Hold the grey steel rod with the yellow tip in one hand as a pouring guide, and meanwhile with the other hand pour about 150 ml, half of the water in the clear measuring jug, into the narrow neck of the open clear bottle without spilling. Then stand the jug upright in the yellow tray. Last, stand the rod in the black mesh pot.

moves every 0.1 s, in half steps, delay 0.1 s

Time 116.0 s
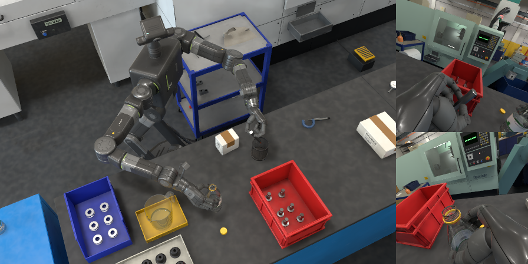C554 R503877436576558529536499407055t515510624i520579626m504582625r488581622l472576609e386844479 L549856495460554426417514554002t518466606i519443607m507455563r490457556l478458551e534854620

R497500504 L510562514498500498500e503522515
R497500506 L508560512
R497500504 L508554512498500498500
L506546509
L506542509500502498500
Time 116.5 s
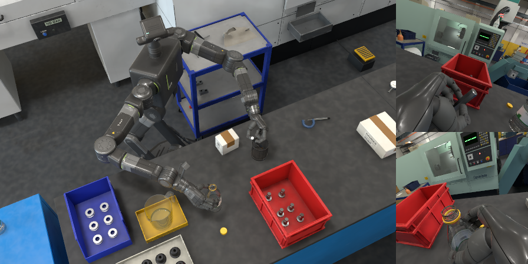C554 R503877437576558529536499407055t516510624i520579626m504582625r488581622l472576609e386844479 L551870498461553425417516554002t518466606i519443607m507455563r490457556l478458551e534860624

L507536507500502498500
L505528507
L503518507
L501508506
L499502504
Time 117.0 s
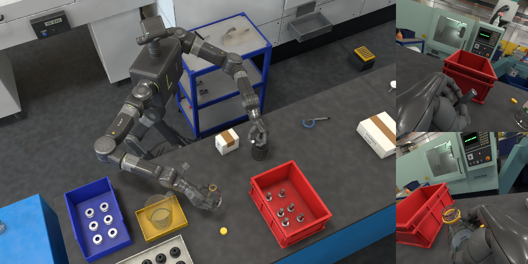C554 R503877437576558529536499407055t516510624i520579626m504582625r488581621l472576609e386844479 L553878499460553425418516555002t518466606i519443607m507455563r490457556l478458551e534865625

Rt499518498i500489498r499497500
hold
hold
L499496504
L499500504
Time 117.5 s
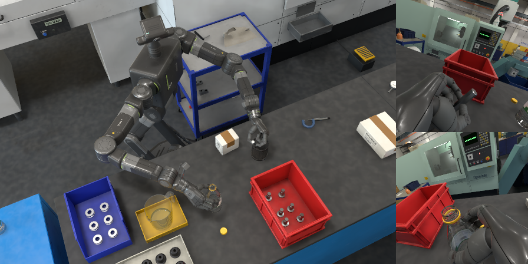C554 R503877436576558529536499407055t516510624i521579625m504582625r487581622l472576609e386844479 L553879499460553425418516555002t518466606i519443607m507455563r490457556l478458551e533865625

L499504504
L499506504
L497506504
L497506504
L497506504
